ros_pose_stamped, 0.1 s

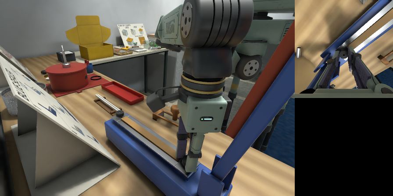R 765 141 910, 0 -1 -100, -63 -77 0, 23. Base. Camera 979 268 1161, -57 -69 -46, -77 64 0
pose: {position: {x: 0.7654, y: 0.1415, z: 0.9098}, orientation: {x: 0.942, y: -0.337, z: 0.001, w: 0.003}}
gripper: {position: 0.0226}
base: {forward: 0.0000, left: 0.0000, turn_left: 0.000}

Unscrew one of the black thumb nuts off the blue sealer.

pose: {position: {x: 0.7654, y: 0.1415, z: 0.9098}, orientation: {x: 0.997, y: -0.081, z: 0.001, w: 0.002}}
gripper: {position: 0.0187}
base: {forward: 0.0001, left: -0.0001, turn_left: 0.000}
